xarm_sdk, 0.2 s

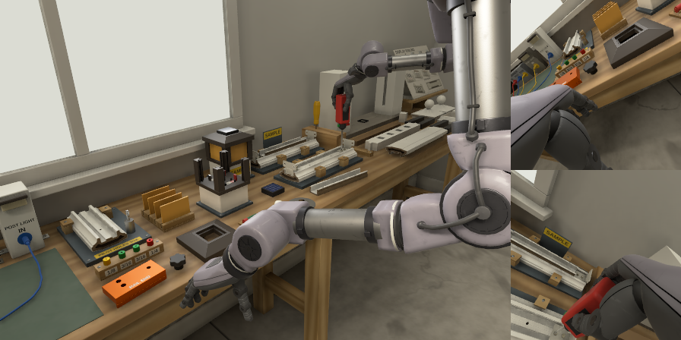R 435 -532 959, 1 -2 -100, 90 -43 2, 34, tips 28 23 124, 23 74 126, 5 71 125, -13 67 120, -32 67 110. L 355 356 745, 0 0 -100, -100 0 0, 96, tips 15 12 123, 26 -105 124, 5 -106 125, -16 -106 122, -40 -102 103. Base. Camera -19 795 1264, 50 -78 -37, -85 -53 -4
right.set_servo_cartesian([434.6, -531.8, 959.2, 178.8, 0.6, 64.7])
right.set_gripper_position(304)
right.move_thumb(28.3, 22.7, 124.1)
right.move_index(22.9, 73.7, 126.1)
right.move_middle(5.0, 70.5, 124.9)
right.move_ring(-12.6, 66.5, 119.8)
right.move_little(-32.2, 67.0, 109.8)
left.set_servo_cartesian([355.1, 356.2, 745.4, 180.0, 0.0, -90.0])
left.set_gripper_position(850)
left.move_thumb(15.0, 12.0, 123.1)
left.move_index(25.9, -105.4, 124.4)
left.move_middle(5.0, -106.2, 125.3)
left.move_ring(-16.1, -106.3, 121.7)
left.move_little(-39.7, -102.0, 103.2)
base.move(0.0, 0.0, 0.0)

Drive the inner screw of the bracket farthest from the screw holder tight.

right.set_servo_cartesian([435.1, -532.7, 969.2, 178.8, 0.6, 66.7])
right.set_gripper_position(183)
right.move_thumb(18.8, 52.4, 113.4)
right.move_index(20.7, 52.9, 120.7)
right.move_middle(5.0, 63.0, 122.4)
right.move_ring(-12.6, 66.2, 121.0)
right.move_little(-31.9, 66.9, 109.8)
left.set_servo_cartesian([356.3, 355.2, 745.1, 180.0, 0.0, -90.0])
base.move(0.0, -0.1, 0.0)
